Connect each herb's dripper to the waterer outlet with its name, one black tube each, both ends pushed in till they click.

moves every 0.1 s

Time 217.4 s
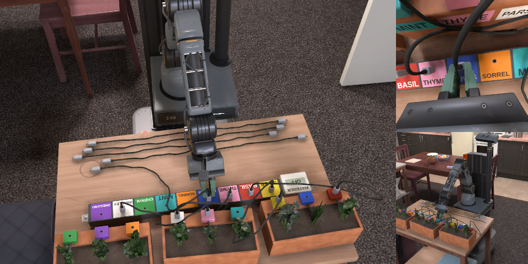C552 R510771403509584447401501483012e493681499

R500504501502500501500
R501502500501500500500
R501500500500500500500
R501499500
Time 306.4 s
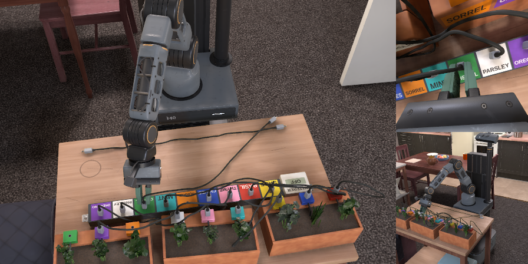C552 R466769397501584446400501500012e479683496

R501508501
R501508501502500500500
R501509501503500500500
R501510501
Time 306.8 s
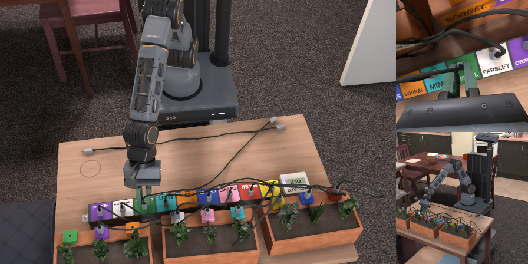C552 R466770397500584446400501500012e479684495

R501510501
R501509501
hold
hold
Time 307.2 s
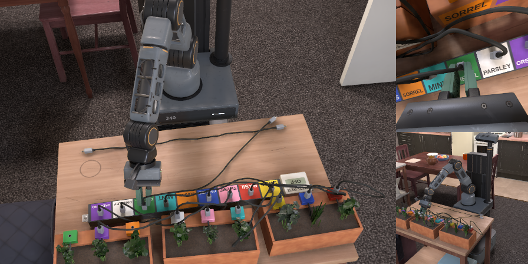C552 R466770397500585447400500500012e479684495

R500505501
R500502500501500500500
R500500500500500500500
R500499500
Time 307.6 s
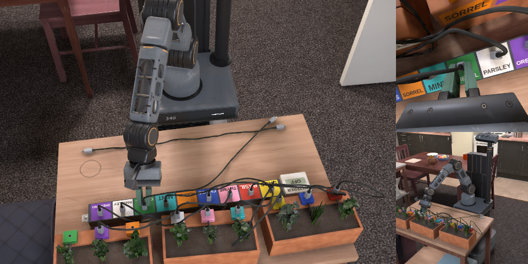C552 R466770397500585447400500500012e479684495

hold
R501500500
hold
hold
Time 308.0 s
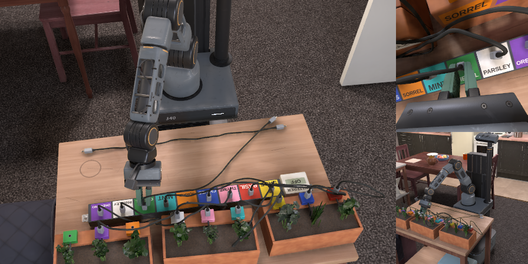C552 R466770397500585447400500500012e479684495

R500500500500500500512
hold
hold
hold
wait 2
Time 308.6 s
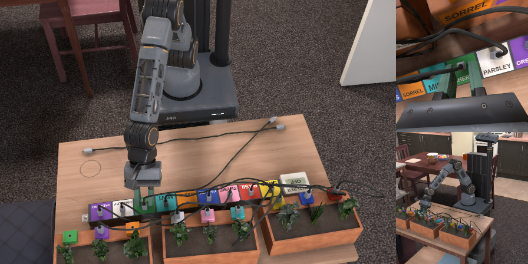C552 R466770397500585447400500500024e479684495

R500496502
R500489505
R501480508
R502473511501500499500
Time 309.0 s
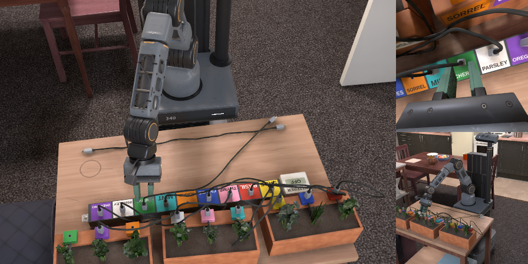C552 R466766399500585447400500500024e480682498

R503467515503501498500
R505461518506503497500
R510457521510505496500
R514457524515506495500
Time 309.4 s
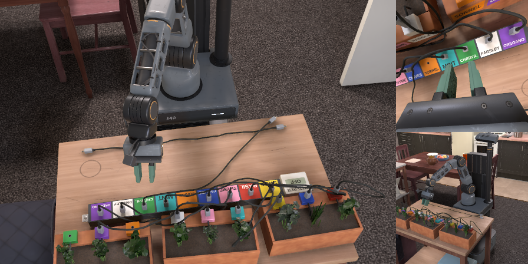C552 R468751406502589454400504504024e482678508

R519461526517506494500
R525466528517507493500
R531474530517507493500
R535482530517507493500
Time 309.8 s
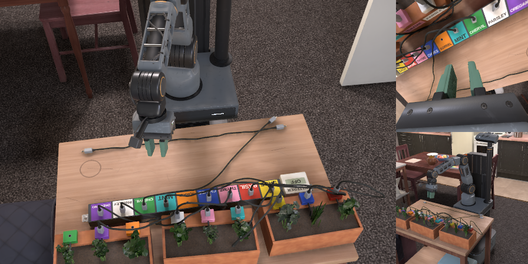C552 R478736417507597475402511516024e485676513

R539490529517507493500
R542496529518507492500
R543501528518507492500
R543504527517507492500
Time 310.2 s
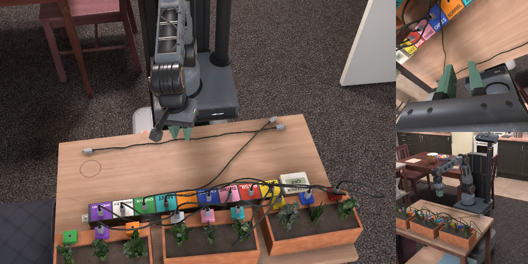C552 R494733429516599497406516529024e487676515

R543506528517507493500
R543508528518507493500
R543509527518507492500
R543510527517507492500
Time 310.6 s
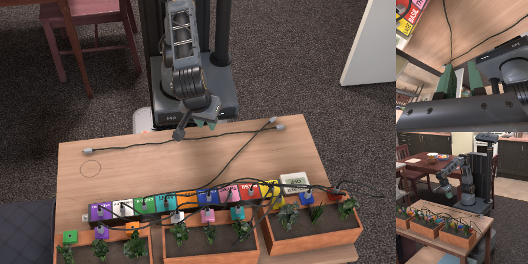C552 R512736440526595519411516542024e489676515

R543511528517506492500
R542512528517506492500
R542514527518507493500
R541514527517507493500
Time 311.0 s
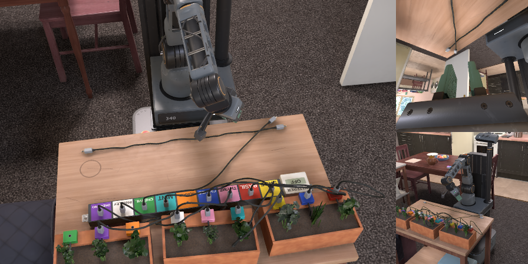C552 R527740450536586535416514552024e491676513

R542516527517507492500
R541518527517508492500
R540521526517508493500
R539524526517507493500
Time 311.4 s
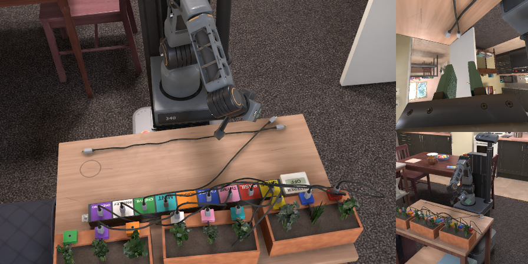C552 R546748463550570551424507565024e495677510

R536527525516506493500
R531529523513505494500
R526528519508504496500
R520527515504503498500
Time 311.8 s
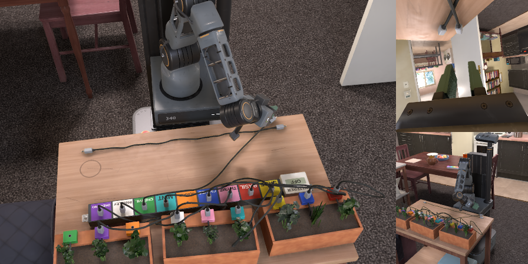C552 R558757471558557558429501570024e500680505

R514523511
R508518507
R504511504
R502506502
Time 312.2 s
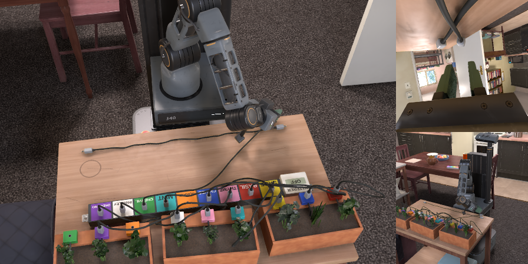C552 R563766475560555558430500572024e503682502

hold
hold
hold
R500504501501500500496
R500508503
